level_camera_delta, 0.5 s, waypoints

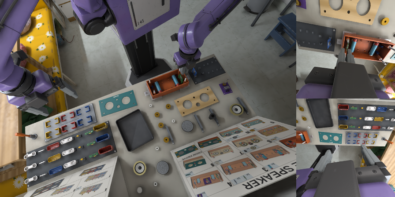R -329 399 155, 0 100 0, -84 0 -54, 94. L 101 591 364, 0 100 0, -94 0 -35, 9. Base. Camera 685, -10 93 36, 99 11 0

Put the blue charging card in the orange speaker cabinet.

R500500500 L560500526501500500514 B500500500
